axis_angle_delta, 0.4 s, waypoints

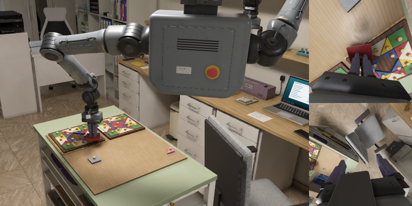R 496 -219 531, 0 0 -100, 0 -100 0, 94. L 262 508 69, 0 0 -100, 2 100 0, 11. Base. Camera -1138 -34 866, 91 15 -39, 17 -99 2

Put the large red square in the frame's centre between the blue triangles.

right position: 0.0 0.0 0.0
left position: 2.9 8.6 -0.1; rotation: 0.03 -0.01 -1.00 13.0; gripper: 0.0
base: 0.0 0.0 0.0
